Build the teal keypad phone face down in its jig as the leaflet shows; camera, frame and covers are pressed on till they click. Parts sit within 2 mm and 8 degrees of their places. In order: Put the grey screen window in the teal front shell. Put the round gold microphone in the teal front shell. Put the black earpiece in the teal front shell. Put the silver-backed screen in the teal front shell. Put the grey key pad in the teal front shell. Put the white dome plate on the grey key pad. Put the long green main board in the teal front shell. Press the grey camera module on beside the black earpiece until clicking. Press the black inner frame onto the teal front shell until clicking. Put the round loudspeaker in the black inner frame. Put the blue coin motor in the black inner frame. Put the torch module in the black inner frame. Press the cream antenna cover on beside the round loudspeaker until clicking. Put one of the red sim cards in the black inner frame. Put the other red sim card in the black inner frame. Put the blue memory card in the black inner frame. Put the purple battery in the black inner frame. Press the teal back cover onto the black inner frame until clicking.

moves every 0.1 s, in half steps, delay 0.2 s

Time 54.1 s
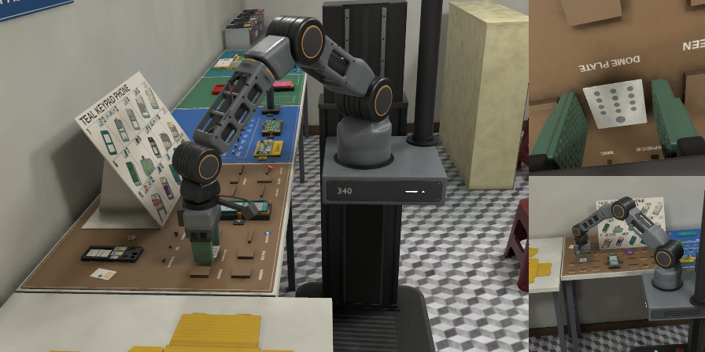C524 R461643476500600500489500401054e512548526

hold
R500488500
R500466500
R511448520
R529440554
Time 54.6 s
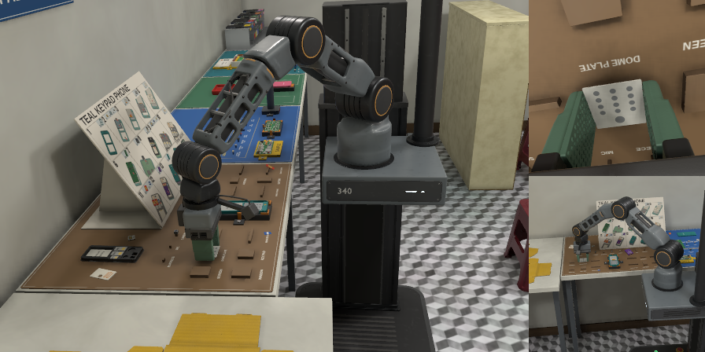C524 R461642476500600500489500401041e512547526

R547452587
R556474606
R562494613
R563502615
R560508607
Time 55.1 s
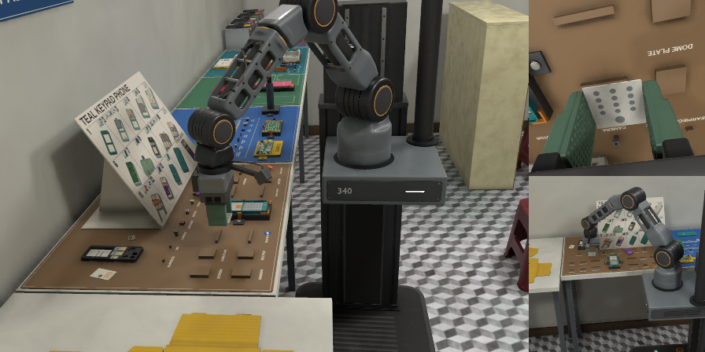C524 R469630491500600500489500401041e521532538

R550520591
R534530563
R516534532
R507526511
R502514502
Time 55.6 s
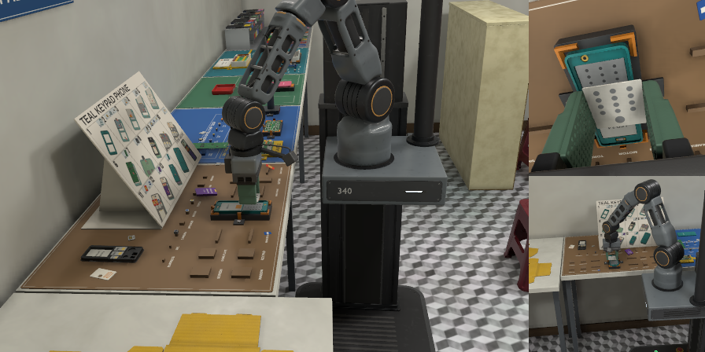C524 R483634516500600500488500401041e530523551

hold
hold
hold
hold
R500504500
R498508500
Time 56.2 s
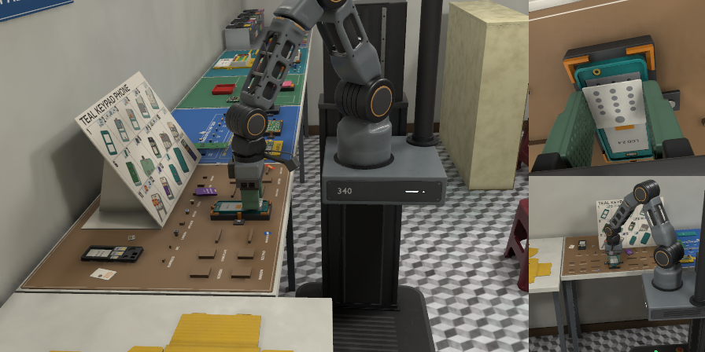C524 R484637517500600500488500401041e529524550

hold
hold
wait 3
R502500500
hold
hold
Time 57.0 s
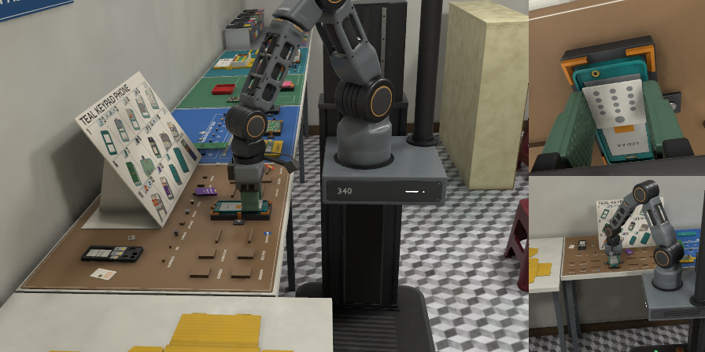C524 R483638517500600500488500401041e528524550

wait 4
R500500500500500500506
hold
hold
hold
R500494500
R500484500
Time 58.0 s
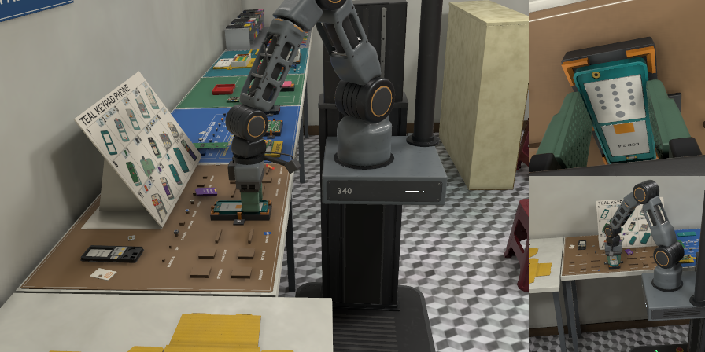C524 R484638517500600500488500401047e528524550

R500482500
R500488500
hold
hold
hold
